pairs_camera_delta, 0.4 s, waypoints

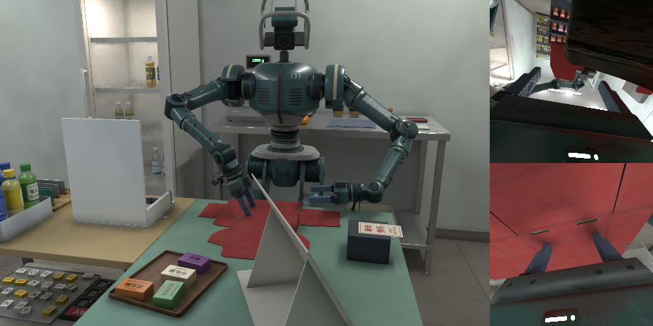R 19 159 1477, 42 89 16, 20 -26 94, 79. L 245 111 1498, -97 5 22, -20 24 -95, 110. Base. Camera 559, -1 -96 -26

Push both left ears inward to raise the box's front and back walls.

R: position x=+0 y=+16 z=+5 rotation rx=+0.6 ry=+0.5 rz=+0.7 grip=+1 | L: position x=-50 y=+7 z=-1 rotation rx=+0.2 ry=+0.0 rz=+0.0 | base forward=+0 left=+0 turn_left=+0.0
